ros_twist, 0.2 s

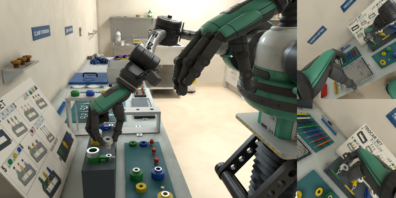R 515 83 185, 1 1 -100, 96 29 1, 19, tips 15 27 124, 23 60 125, 7 61 125, -10 42 58, -22 41 53. L 324 275 378, 0 0 -100, -100 0 0, 96, tips 15 12 123, 21 -106 124, 4 -106 125, -13 -107 122, -28 -104 102. Base. Camera 476 653 483, -11 -94 -32, -99 11 2

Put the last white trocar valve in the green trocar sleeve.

right_twist: {linear: {x: 0.120, y: -0.024, z: 0.026}, angular: {x: -0.01, y: 0.01, z: -0.12}}
right_gripper: {position: 0.004}
right_thumb: {thumb_x: -0.005, thumb_y: -0.004, thumb_z: 0.000}
right_index: {index_x: 0.000, index_y: 0.000, index_z: 0.000}
right_middle: {middle_x: 0.000, middle_y: 0.000, middle_z: 0.000}
right_ring: {ring_x: 0.000, ring_y: 0.000, ring_z: 0.000}
right_little: {little_x: 0.000, little_y: 0.000, little_z: 0.000}
left_twist: {linear: {x: 0.000, y: 0.000, z: 0.000}, angular: {x: 0.00, y: 0.00, z: 0.00}}
left_gripper: {position: 0.096}
left_thumb: {thumb_x: 0.000, thumb_y: 0.000, thumb_z: 0.000}
left_index: {index_x: 0.000, index_y: 0.000, index_z: 0.000}
left_middle: {middle_x: 0.000, middle_y: 0.000, middle_z: 0.000}
left_ring: {ring_x: 0.000, ring_y: 0.000, ring_z: 0.000}
left_little: {little_x: 0.000, little_y: 0.000, little_z: 0.000}
cmd_vel: {linear: {x: 0.000, y: 0.000}, angular: {z: 0.00}}
